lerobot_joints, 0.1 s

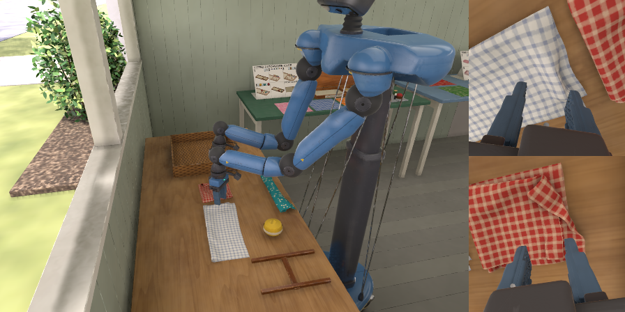R joints 11 9 102 7 -104 -9, 506 -270 91, 14 9 -99, 1 -100 -9, 40. L joints -34 31 63 -2 -96 -5, 524 -74 56, -1 4 -100, -63 -78 -3, 45. Torso joints 723. Base. Camera 700 1114 929, -18 -86 -48, -98 21 -2
{"right_j1.pos": 10.8, "right_j2.pos": 8.8, "right_j3.pos": 101.8, "right_j4.pos": 6.9, "right_j5.pos": -103.6, "right_j6.pos": -9.0, "right_grip.pos": 42, "left_j1.pos": -33.8, "left_j2.pos": 30.8, "left_j3.pos": 63.3, "left_j4.pos": -1.6, "left_j5.pos": -95.9, "left_j6.pos": -5.3, "left_grip.pos": 48, "t1.pos": 722.9, "forward.pos": 0.0, "left.pos": 0.0, "turn_left.pos": 0.0}

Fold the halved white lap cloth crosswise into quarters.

{"right_j1.pos": 10.8, "right_j2.pos": 8.8, "right_j3.pos": 101.8, "right_j4.pos": 6.9, "right_j5.pos": -103.6, "right_j6.pos": -9.0, "right_grip.pos": 42, "left_j1.pos": -34.2, "left_j2.pos": 31.4, "left_j3.pos": 62.3, "left_j4.pos": -2.2, "left_j5.pos": -95.6, "left_j6.pos": -13.6, "left_grip.pos": 48, "t1.pos": 722.9, "forward.pos": 0.0, "left.pos": -0.2, "turn_left.pos": 0.0}
